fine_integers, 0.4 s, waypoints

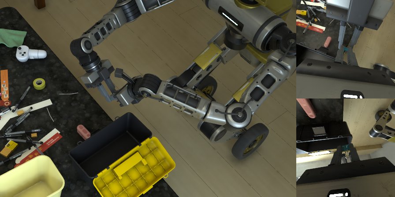R 532 -111 185, -17 62 -76, -97 -26 0, 24. L 527 -92 205, 17 -62 -77, -97 -26 0, 13. Camera 1110 669 1435, -43 -44 -79, -78 62 8
53209,-11150,18488,-20746,15916,7591,2435,52682,-9173,20533,20759,-15943,7569,1263

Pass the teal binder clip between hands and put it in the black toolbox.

53132,-11072,18493,-20759,15906,7608,5535,52740,-9147,20543,20781,-15931,7581,44
